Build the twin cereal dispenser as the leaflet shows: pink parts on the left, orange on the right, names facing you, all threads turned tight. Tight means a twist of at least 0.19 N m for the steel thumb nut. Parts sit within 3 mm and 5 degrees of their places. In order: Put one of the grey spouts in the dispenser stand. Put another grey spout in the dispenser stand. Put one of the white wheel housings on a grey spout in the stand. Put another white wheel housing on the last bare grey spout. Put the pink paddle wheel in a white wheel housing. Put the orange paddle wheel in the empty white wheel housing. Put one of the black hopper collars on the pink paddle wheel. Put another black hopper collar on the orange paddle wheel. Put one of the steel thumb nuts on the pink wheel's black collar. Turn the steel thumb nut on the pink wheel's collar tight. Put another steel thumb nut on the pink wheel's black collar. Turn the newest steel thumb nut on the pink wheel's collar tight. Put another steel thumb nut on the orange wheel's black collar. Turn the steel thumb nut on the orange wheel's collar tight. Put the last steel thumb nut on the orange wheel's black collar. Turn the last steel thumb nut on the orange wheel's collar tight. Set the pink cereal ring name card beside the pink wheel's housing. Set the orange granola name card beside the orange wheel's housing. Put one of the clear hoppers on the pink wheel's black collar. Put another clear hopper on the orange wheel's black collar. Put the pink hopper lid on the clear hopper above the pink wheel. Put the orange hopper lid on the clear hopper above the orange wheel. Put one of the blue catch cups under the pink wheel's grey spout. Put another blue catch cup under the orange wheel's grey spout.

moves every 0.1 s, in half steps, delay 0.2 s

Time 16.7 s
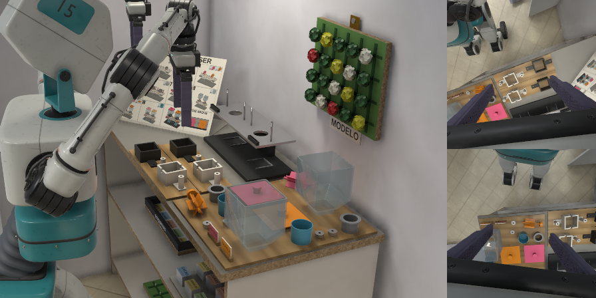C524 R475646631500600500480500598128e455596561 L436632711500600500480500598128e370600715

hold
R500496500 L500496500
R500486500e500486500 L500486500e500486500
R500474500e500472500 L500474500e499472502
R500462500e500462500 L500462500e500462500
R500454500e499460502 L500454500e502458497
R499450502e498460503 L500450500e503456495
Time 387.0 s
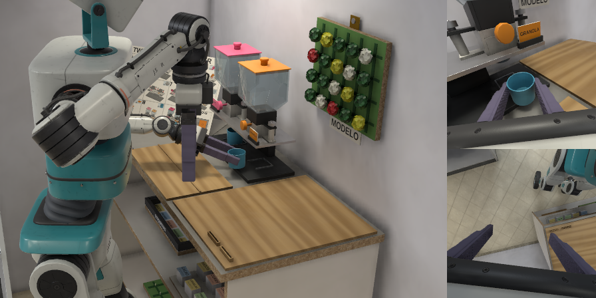C524 R484635534500600500497500600128e436600486 L515713715593535489489500401055e379680713

hold
hold
L500498500
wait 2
L504500500
L521502508
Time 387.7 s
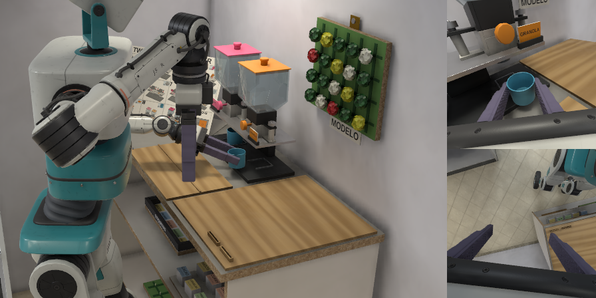C524 R484635534500600500497500600128e436600486 L515713715593535489489500401055e379680713

L536502517501500503500
L546502521502500504500
L549502523
L547502523501500503500
L541502520501500503500
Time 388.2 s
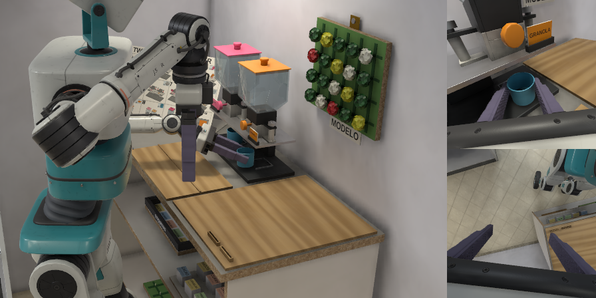C524 R484635534500600500497500600128e436600486 L524713718593536490489501401055e386684714

L536504517
L531506514
L518510509
L509516501e510494515
Le505488522
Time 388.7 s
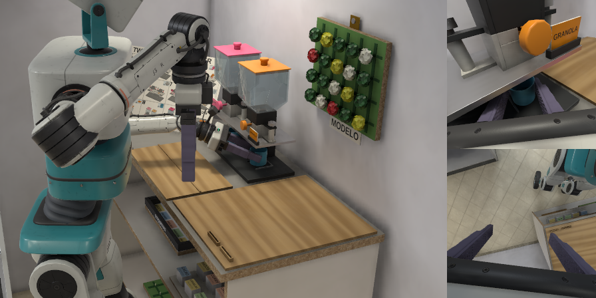C524 R484635534500600500497500600128e436600486 L534714723593537492490502400055e397687716

hold
L498504499
hold
L498504499500500500516
hold
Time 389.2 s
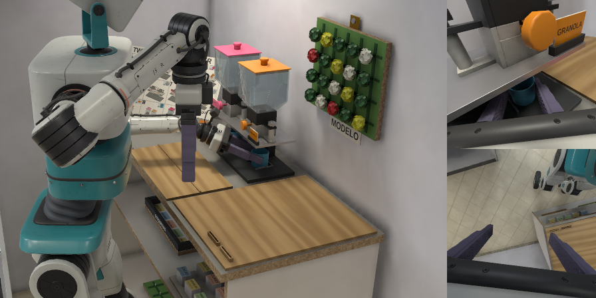C524 R484635534500600500497500600128e436600486 L535716723592537490489501401055e399686718

hold
hold
hold
hold
hold
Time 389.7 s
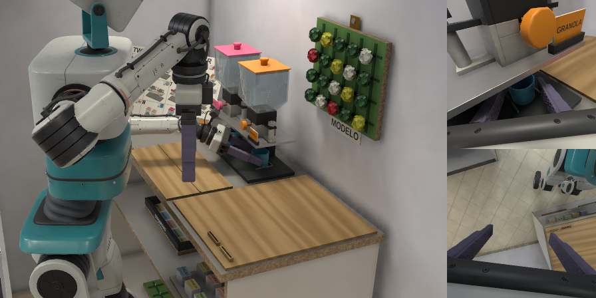C524 R484635534500600500497500600128e436600486 L535717723592537490488501401071e398686718

hold
L480498502
L457498505
L445496506
L440494506
L432488508e436456513
L422482509500500500500e428444515
